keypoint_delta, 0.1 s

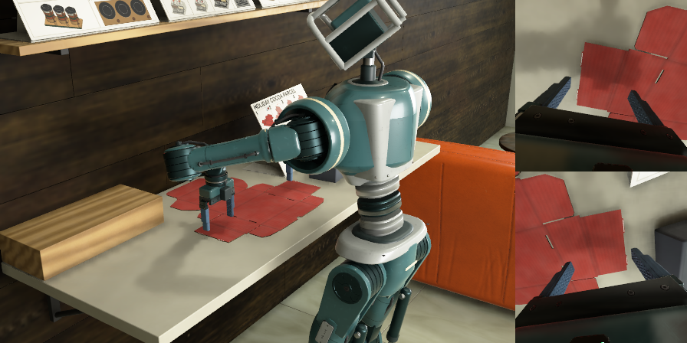R 135 771 2086, -2 100 -3, 58 4 81, 104. L -129 787 1731, 2 100 3, 59 -3 81, 104. Base. Camera 830, 0 34 94, 100 1 0

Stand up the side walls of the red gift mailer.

R503528510500500500500500500 L500526499500500500500500500 B500500500
